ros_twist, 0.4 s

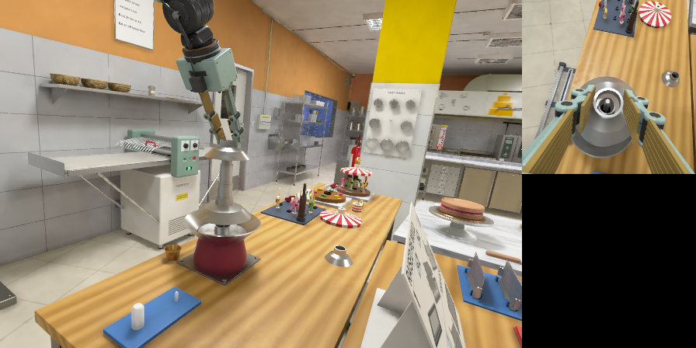R 659 502 1278, 13 53 -84, 97 -24 0, 47. Camera 954 -295 1344, -22 95 -20, 97 24 9

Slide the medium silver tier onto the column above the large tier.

twist: {linear: {x: 0.000, y: 0.000, z: -0.054}, angular: {x: 0.00, y: 0.00, z: 0.00}}
gripper: {position: 0.035}
